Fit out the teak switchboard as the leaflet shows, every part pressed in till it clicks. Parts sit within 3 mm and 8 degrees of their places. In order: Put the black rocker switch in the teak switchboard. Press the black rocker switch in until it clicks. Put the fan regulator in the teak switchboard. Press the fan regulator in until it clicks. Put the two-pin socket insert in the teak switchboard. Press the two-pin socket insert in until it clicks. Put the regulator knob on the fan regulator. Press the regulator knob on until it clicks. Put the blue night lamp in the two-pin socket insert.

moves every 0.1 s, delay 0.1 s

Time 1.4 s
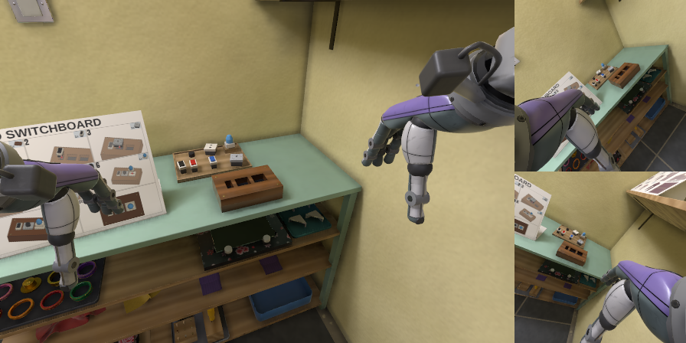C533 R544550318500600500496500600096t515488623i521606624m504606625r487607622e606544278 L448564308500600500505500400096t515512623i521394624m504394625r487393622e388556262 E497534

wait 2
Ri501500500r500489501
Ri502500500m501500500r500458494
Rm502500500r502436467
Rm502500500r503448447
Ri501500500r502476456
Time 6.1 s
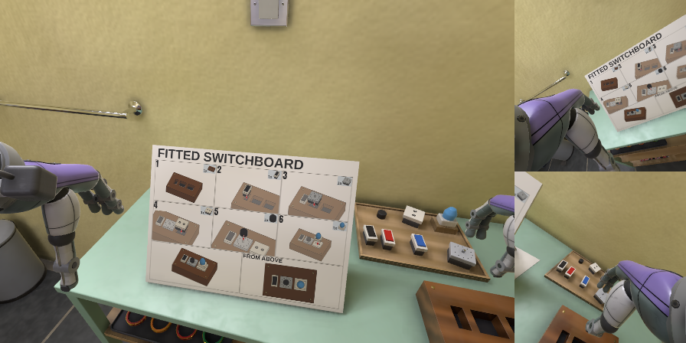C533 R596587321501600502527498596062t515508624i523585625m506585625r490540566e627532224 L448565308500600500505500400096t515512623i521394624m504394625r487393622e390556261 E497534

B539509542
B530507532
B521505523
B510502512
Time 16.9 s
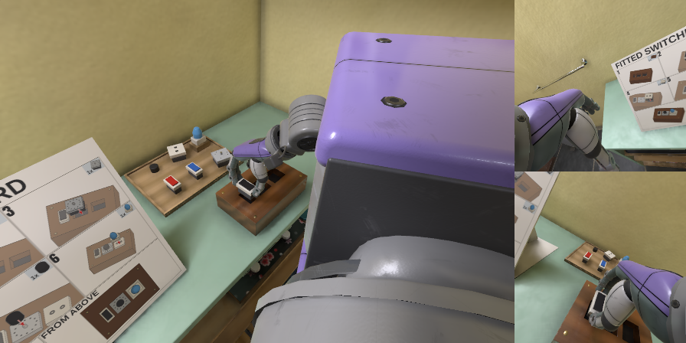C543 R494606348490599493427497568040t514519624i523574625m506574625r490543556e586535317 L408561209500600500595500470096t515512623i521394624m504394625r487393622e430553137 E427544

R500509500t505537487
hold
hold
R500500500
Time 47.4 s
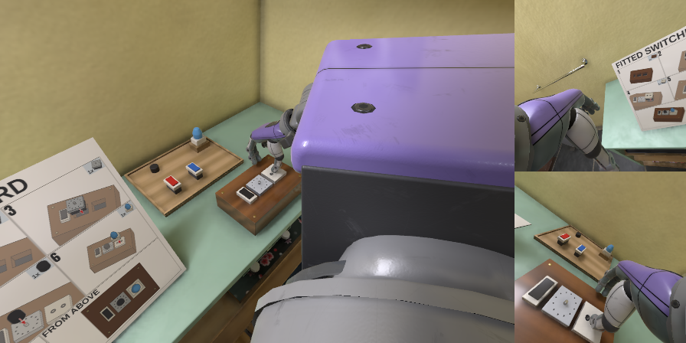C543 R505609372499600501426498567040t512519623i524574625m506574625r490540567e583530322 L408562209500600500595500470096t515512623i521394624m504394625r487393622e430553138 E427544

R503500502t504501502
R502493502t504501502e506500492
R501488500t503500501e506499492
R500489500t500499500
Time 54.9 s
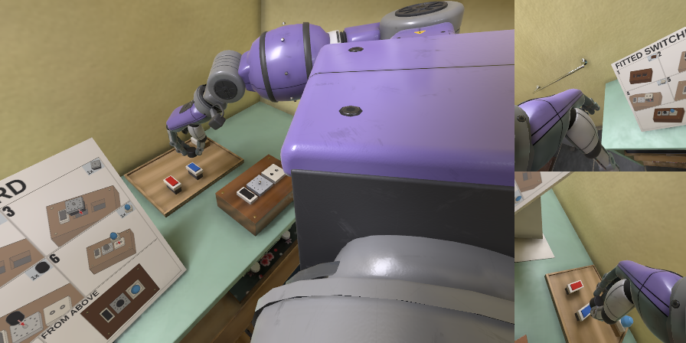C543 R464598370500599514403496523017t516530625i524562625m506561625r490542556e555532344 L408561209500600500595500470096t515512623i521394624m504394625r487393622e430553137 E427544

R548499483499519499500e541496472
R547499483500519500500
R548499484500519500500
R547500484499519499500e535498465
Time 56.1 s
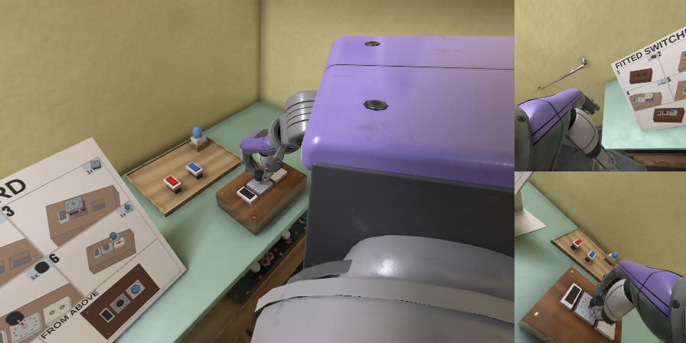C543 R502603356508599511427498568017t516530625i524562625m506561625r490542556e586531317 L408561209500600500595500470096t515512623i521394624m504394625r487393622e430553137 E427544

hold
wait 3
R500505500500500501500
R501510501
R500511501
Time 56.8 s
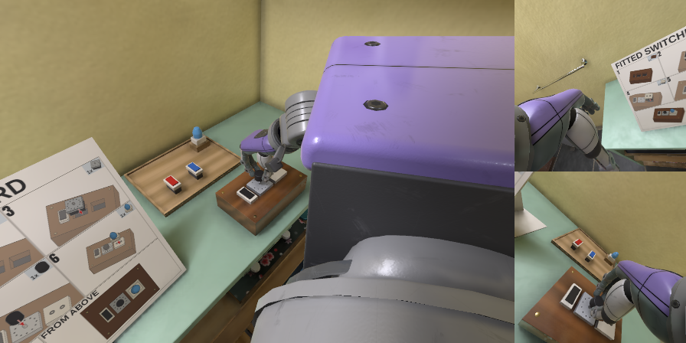C543 R502604356507599511427498568017t516530625i524562625m506561625r490542556e586532318 L408561209500600500595500470096t515512623i521394624m504394625r487393622e430553137 E427544

R500509500
R500505500
hold
hold
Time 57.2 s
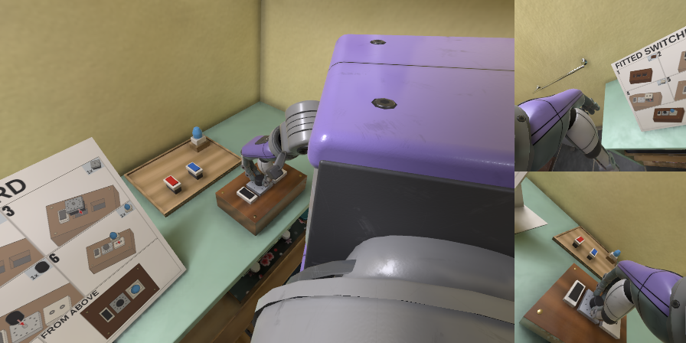C543 R502608357507599511427497568017t516530625i524562625m506561625r490542556e585533318 L408561209500600500595500470096t515512623i521394624m504394625r487393622e430553137 E427544

hold
hold
R500501500
Rt500509498i499495499m500496499r500501500
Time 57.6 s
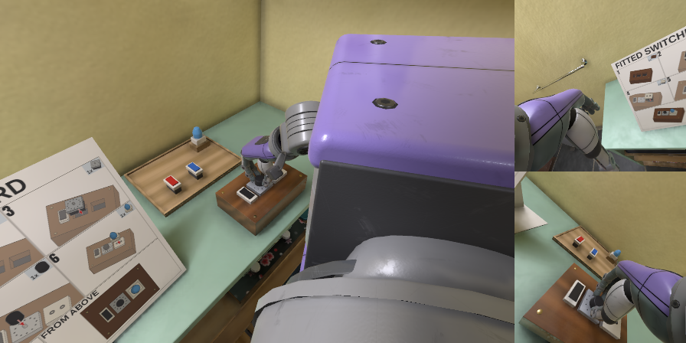C543 R502608357507599511427497568017t516530625i524562625m506561625r490542556e585533318 L408561209500600500595500470096t515512623i521394624m504394625r487393622e430553137 E427544

R500501500t500503499i500498499m500499499r500501500
Rt500499500i500501500m500501500r500499500
Rt500499500r500499500
Rt500498500i500502500m500502500
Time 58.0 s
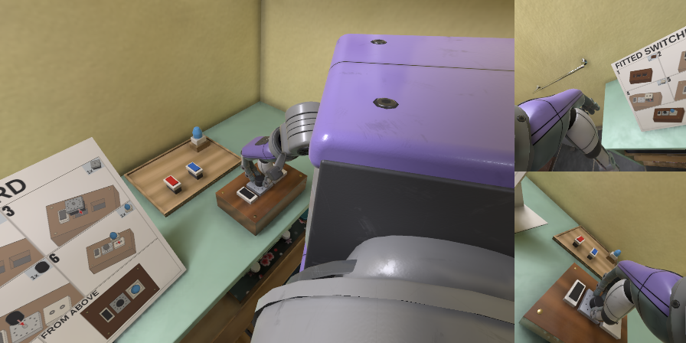C543 R502608357507599511427497568019t516529625i524563625m506562625r490542556e585533318 L408561209500600500595500470096t515512623i521394624m504394625r487393622e430553137 E427544

Rt500498500i500503500m500503500
Rt500494500i500506500m500507500r500500501
Rt500496500r500499505
Rr500498506
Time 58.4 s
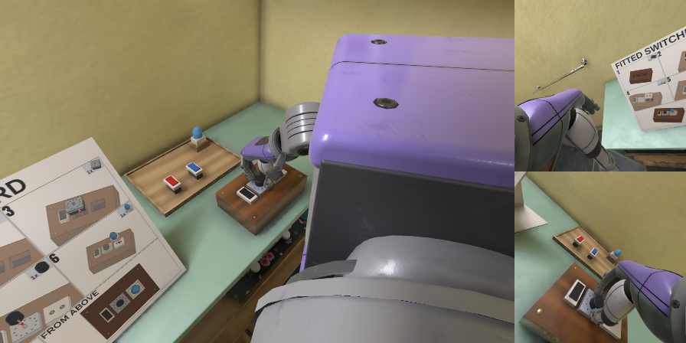C543 R502608357507599511427497568027t516525625i524568625m506567625r490542557e585533318 L408561209500600500595500470096t515512623i521394624m504394625r487393622e430553137 E427544

Rr500498506
R499499500r500499505
R499492501t499500500e502499498
R498486502
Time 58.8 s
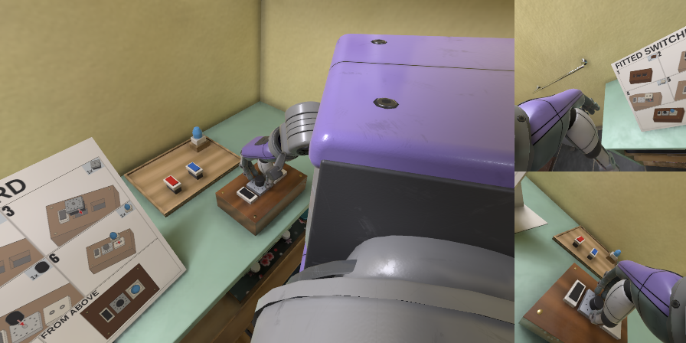C543 R502607357507599511427497568031t515523625i524570625m506570625r490540565e585533318 L408561209500600500595500470096t515512623i521394624m504394625r487393622e430553137 E427544

R493488507r500500501
R487496511
R488504510
R494510506
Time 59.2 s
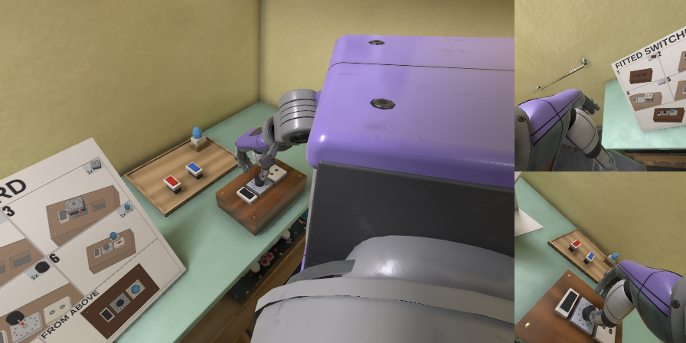C543 R498604360507599511427497568033t514522625i524570625m506570625r490540566e582533322 L408561209500600500595500470096t515512623i521394624m504394625r487393622e430553137 E427544

R500514502
R501517502501500500500t502505499
R502518502t504506500
R504516503t506507500
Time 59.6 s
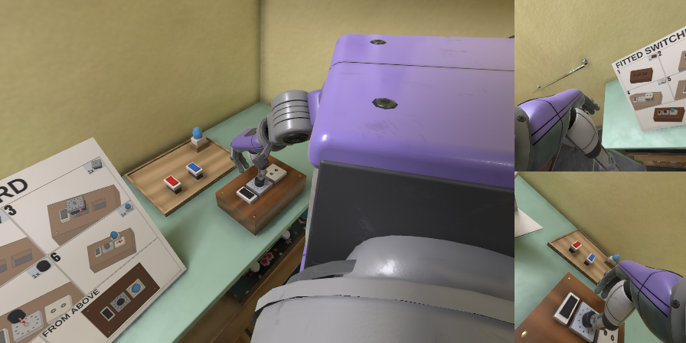C543 R496605361507599511426498568036t510519624i524570625m506570625r490540566e581533325 L408561209500600500595500470096t515512623i521394624m504394625r487393622e430553138 E427544

R504508504t508508500
R504500505t509508500e505503493
R502493504t508508500e508502491
R500488502t506508500
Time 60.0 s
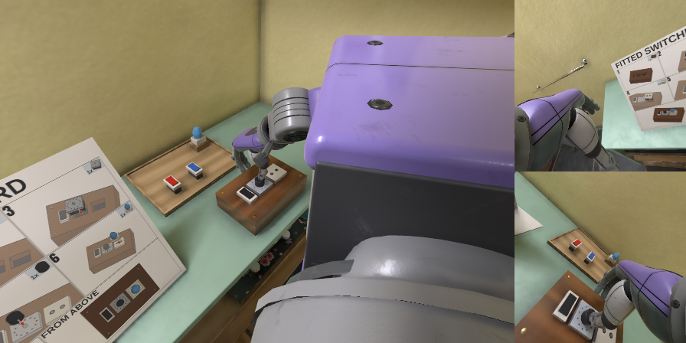C543 R498604360508599511427499568029t518526624i524570625m506570625r490540566e582532323 L408561209500600500595500470096t515512623i521394624m504394625r487393622e430553137 E427544

R500490499t499500500
Rt497496501
R501499500t496496500
hold
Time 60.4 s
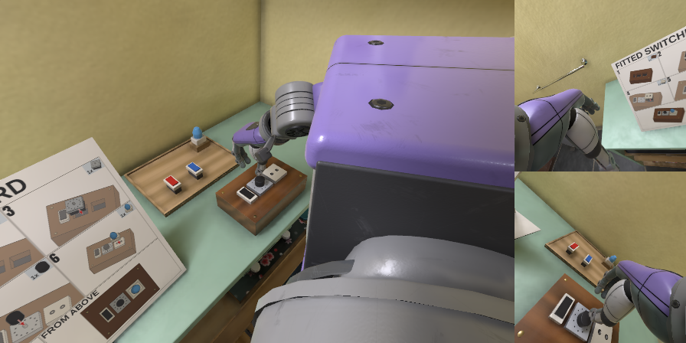C543 R498602360507599512427497568029t517526624i524570625m506570625r490540566e583532322 L408561209500600500595500470096t515512623i521394624m504394625r487393622e430553137 E427544

Rt499499500
hold
hold
R497491503
R493483509499500500500t500497500i500502500m500503500
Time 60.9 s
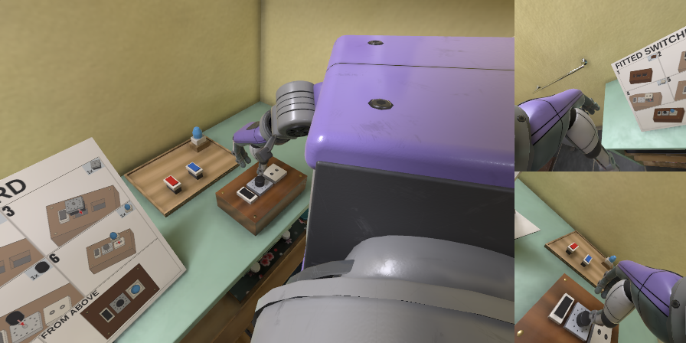C543 R498601360507599512427497568031t515524624i524570625m506570625r490540566e583532321 L408561209500600500595500470096t515512623i521394624m504394625r487393622e430553137 E427544

R482484522499500501500t500494500i500505500m500506500
R473492535498501502500e475502528
R468494542498501502500e470506531
R469492541498500502500
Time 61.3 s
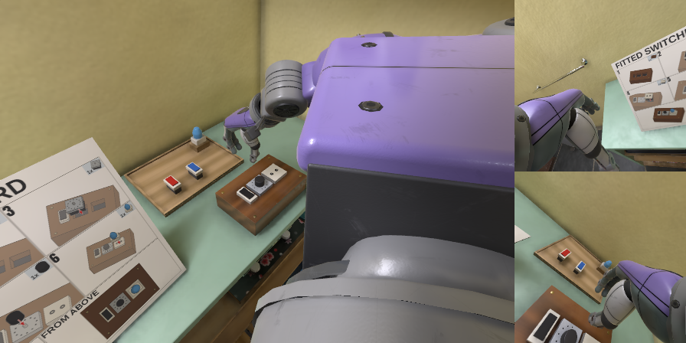C543 R491596369505599510427497568040t515519624i524574625m506574625r490540566e577531328 L408561209500600500595500470096t515512623i521394624m504394625r487393622e430553137 E427544

R470492537498500503500
R469493537498501503500
R465498540498501502500
R463503542498500502500
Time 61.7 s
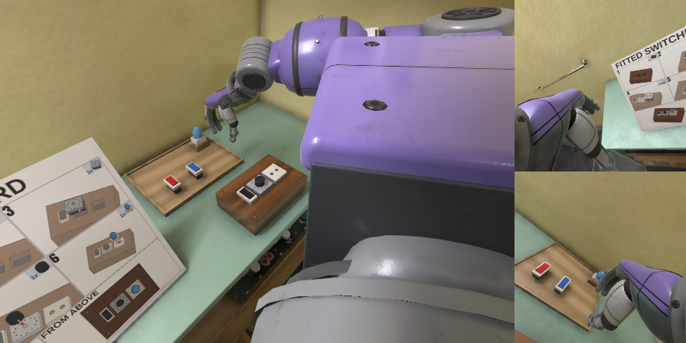C543 R478593385502600506428497569042t515518624i524575625m506576625r490540566e564532339 L408561209500600500595500470096t515512623i521394624m504394625r487393622e430553137 E427544

R461505543498500503500
R462506542
R466509538499501502500
R474514530
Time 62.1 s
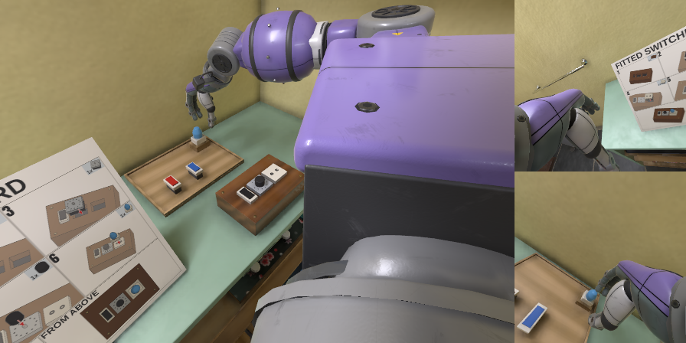C543 R463595402499600502428498569042t515518624i524575625m506576625r490540566e545533349 L408561209500600500595500470096t515512623i521394624m504394625r487393622e430553137 E427544

R486518517
R495519506501500501500
R501513501
hold
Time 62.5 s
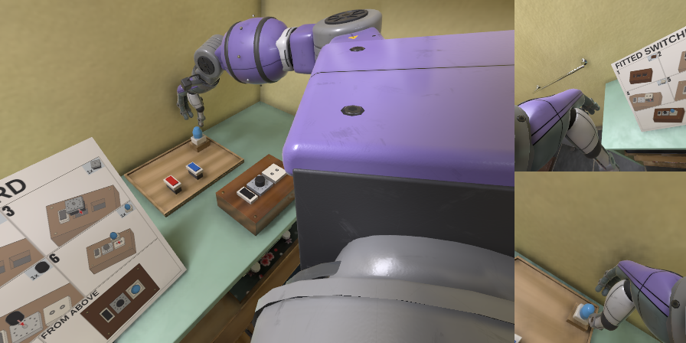C543 R456601410498600501428498569042t515518624i524575625m506576625r490540566e534535351 L408561209500600500595500470096t515512623i521394624m504394625r487393622e430553137 E427544

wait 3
R500500500
hold
hold
R500507500
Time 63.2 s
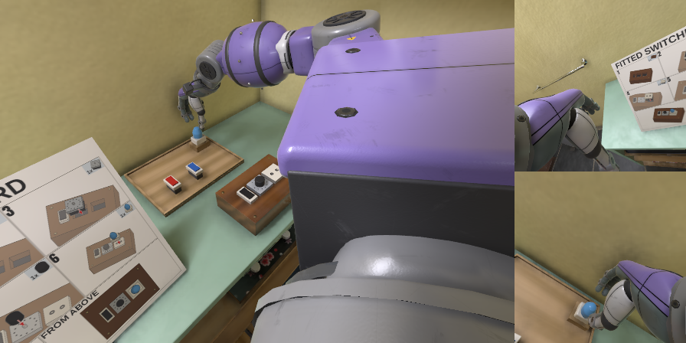C543 R456602410498600502428497569042t515518624i524575625m506576625r490540566e534535351 L408561209500600500595500470096t515512623i521394624m504394625r487393622e430553137 E427544

R500514500
R500519500500499500500
R499519500
R500519500500499500500
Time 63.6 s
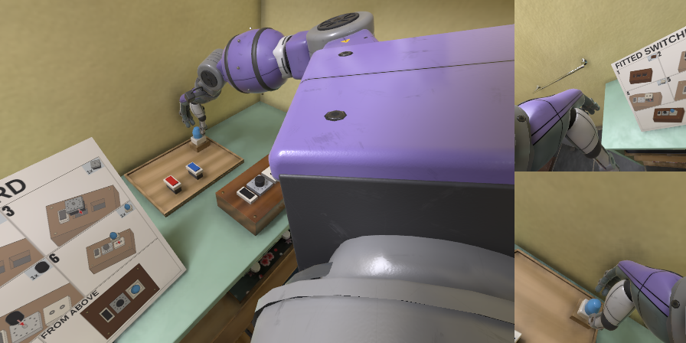C543 R456609410498600502428497569042t515518624i524575625m506576625r490540566e532537352 L408561209500600500595500470096t515512623i521394624m504394625r487393622e430553137 E427544

R500519499
R501517500
R500513500
R500508500
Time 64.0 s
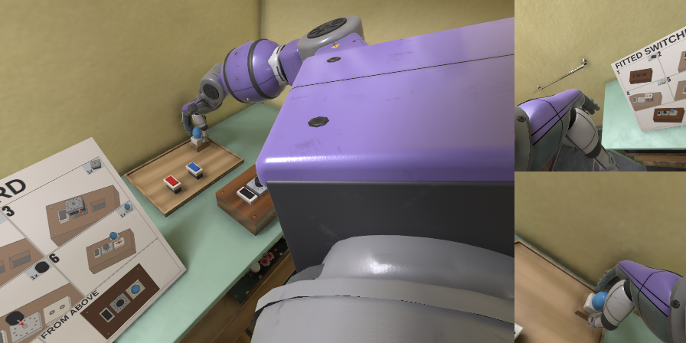C543 R456615410498600502427497568042t515518624i524575625m506576625r490540566e530538352 L408561209500600500595500470096t515512623i521394624m504394625r487393622e430553137 E427544

hold
R500500500
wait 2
Rt500506500i500495500m500495500
hold
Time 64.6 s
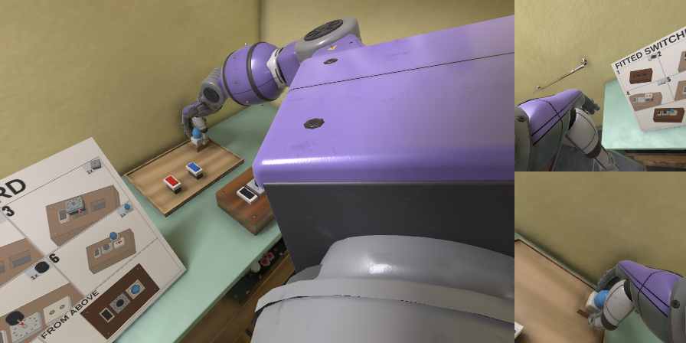C543 R456616410498600502427497568042t515518624i524575625m506576625r490540566e529539352 L408561209500600500595500470096t515512623i521394624m504394625r487393622e430553137 E427544

Rt500506500i500495500m500495500
Rt500505500i500494500m500495500
Rt500504500i500495500m500495500
Rt500499500i500494500m500495500
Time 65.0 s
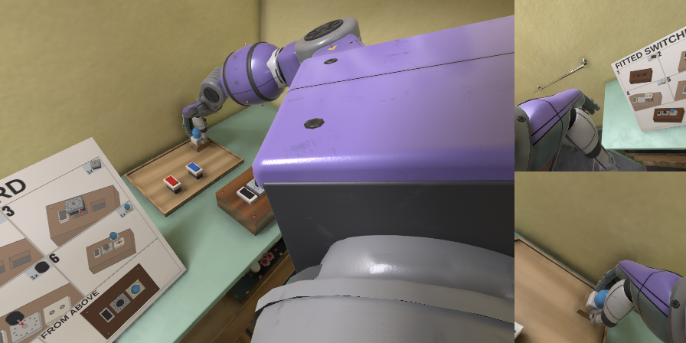C543 R456616410498600502427497568029t515525625i524568626m506569625r490540566e529539352 L408561209500600500595500470096t515512623i521394624m504394625r487393622e430553137 E427544

Rt500501500i499498500m500499500
Rt501515496i498493498m500494498r500501499
Rt503531490i498488496m499489495r500500497
Rt504539483i498482493m499483492
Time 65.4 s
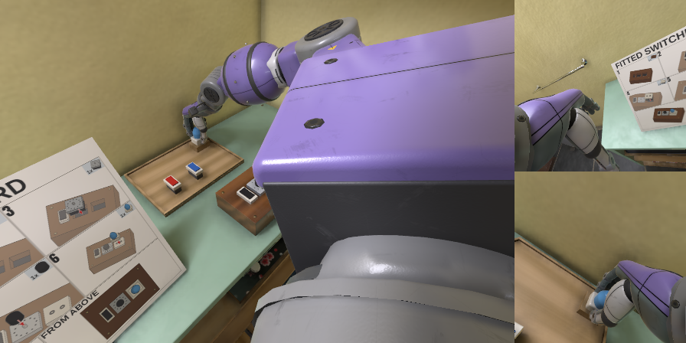C543 R456616410498600502427497568026t515525624i523566626m507566625r490540565e529539352 L408561209500600500595500470096t515512623i521394624m504394625r487393622e430553137 E427544

R500494500t504537484i498481493r500500497
R500484500t504537484i497480493m499482492r500500497
R501469499
R503456497r500500497
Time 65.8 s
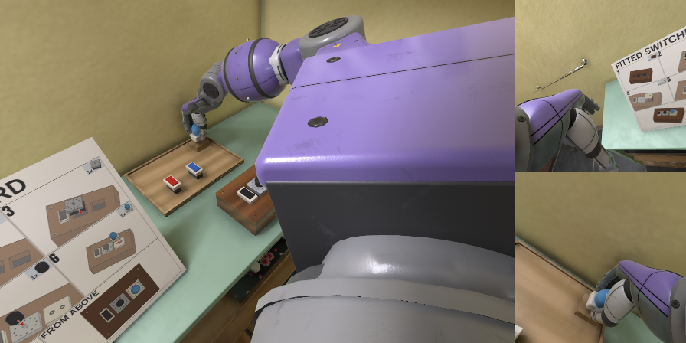C543 R456612410498600502427497569024t515527624i524566625m506566625r490540561e530538352 L408561209500600500595500470096t515512623i521394624m504394625r487393622e430553137 E427544

R512453491
R524461480r500501497
R536475471e548495485 Le500500501
R543487465
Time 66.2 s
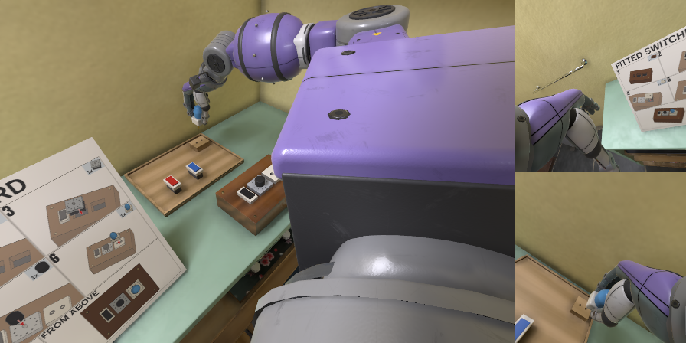C543 R462595404498600502427497569024t515527624i523566626m506566625r490541558e542533350 L408561209500600500595500470096t515512623i521394624m504394625r487393622e430553137 E427544

R545496462r500501499
R546500462
R546499462e548498468
R545499462r500501499
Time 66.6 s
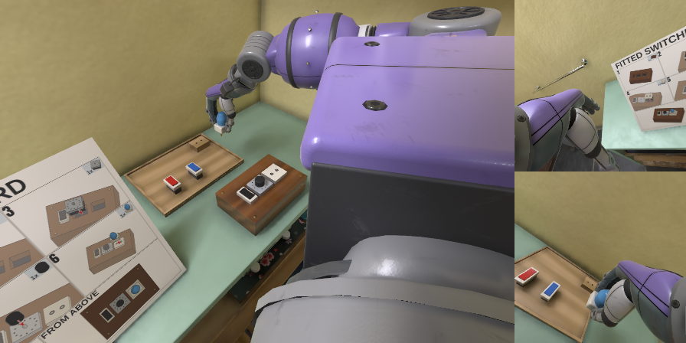C543 R481593389497600503427496569024t515527624i523566626m506566625r490542557e563532340 L408561209500600500595500470096t515512623i521394624m504394625r487393622e430553137 E427544

R538501469
R527505481
R525506484e519497479
R535504477499499499500e526496468
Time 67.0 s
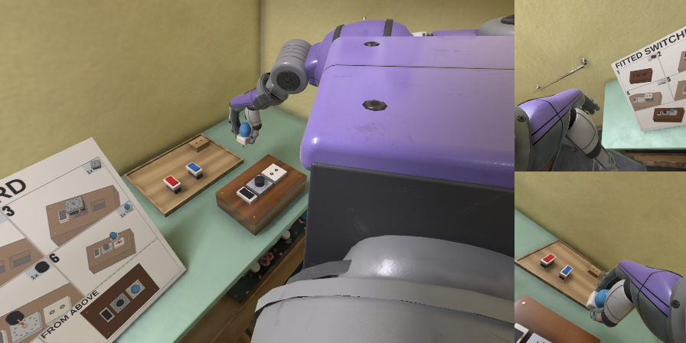C543 R495594379497600503427496568024t515527624i523566626m506566625r490543556e578530328 L408561209500600500595500470096t515512623i521394624m504394625r487393622e430553138 E427544

R541504471e529494460
R538508472e524496462
R525514481
R511518491
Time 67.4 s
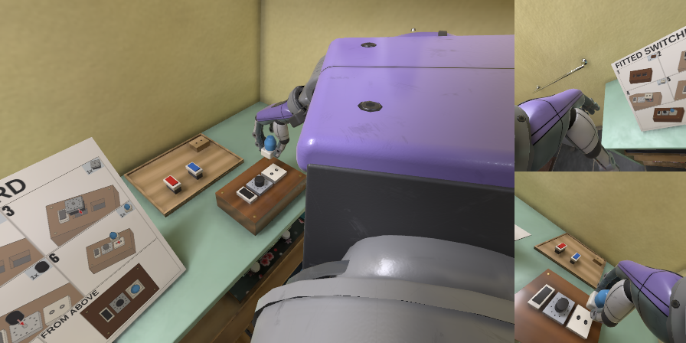C543 R510596368498600502427497568024t515527624i523566626m506566625r490543556e588529313 L408561209500600500595500470096t515512623i521394624m504394625r487393622e430553138 E427544

R503516498
R500508500499500500500
hold
R500500500
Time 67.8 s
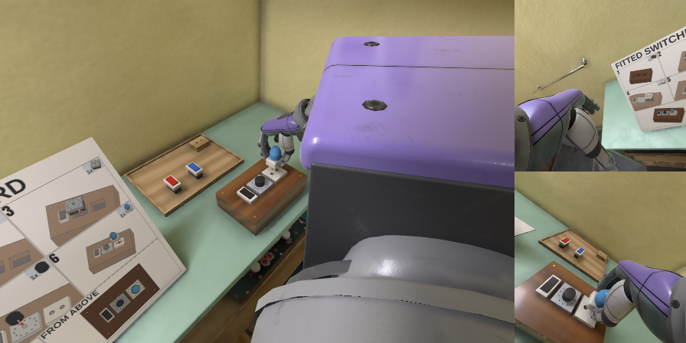C543 R511601366498600501427497568024t515527624i523566626m506566625r490543556e590530311 L408561209500600500595500470096t515512623i521394624m504394625r487393622e430553138 E427544

hold
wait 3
R500505500500500501500
R500510500
R500512501500499501500
